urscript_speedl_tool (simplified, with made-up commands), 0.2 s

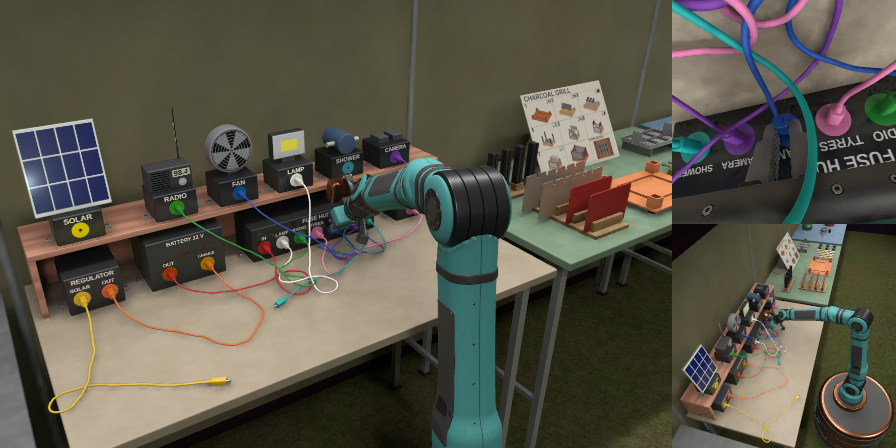R -2 768 1523, -38 70 61, -85 0 -53, 12. Base. Camera 819, 0 45 89, 100 1 0

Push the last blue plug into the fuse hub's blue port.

speedl(in_tool([-0.023, -0.001, 0.031, -0.01, -0.08, 0.00]), a=5)
rq_move(254)
set_base([-0.003, 0.000, 0.00])
